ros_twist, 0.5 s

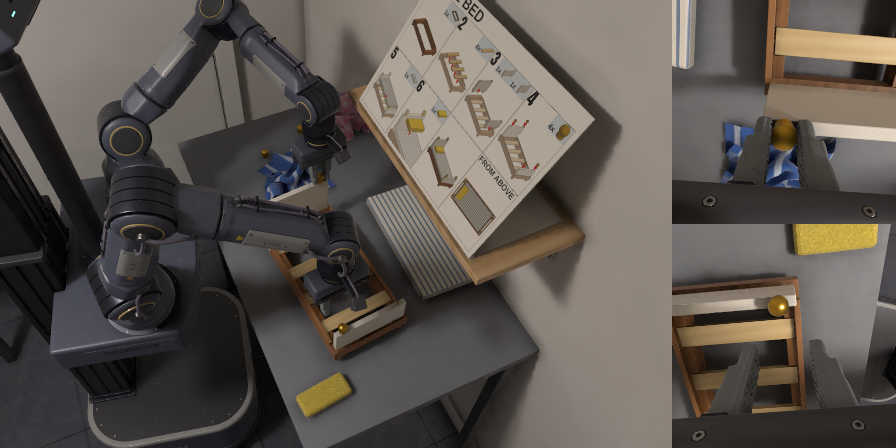R 446 -287 953, 0 0 -100, -95 -31 0, 38. L 477 53 934, 0 0 -100, -95 -31 0, 19. Base. Camera 320 -866 2019, 12 58 -81, 98 -20 1

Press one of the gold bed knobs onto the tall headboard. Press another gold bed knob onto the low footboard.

right_twist: {linear: {x: -0.001, y: 0.000, z: 0.000}, angular: {x: 0.00, y: 0.00, z: 0.00}}
right_gripper: {position: 0.038}
left_twist: {linear: {x: 0.000, y: 0.002, z: -0.013}, angular: {x: 0.00, y: 0.00, z: 0.00}}
left_gripper: {position: 0.000}
cmd_vel: {linear: {x: 0.000, y: 0.000}, angular: {z: 0.000}}
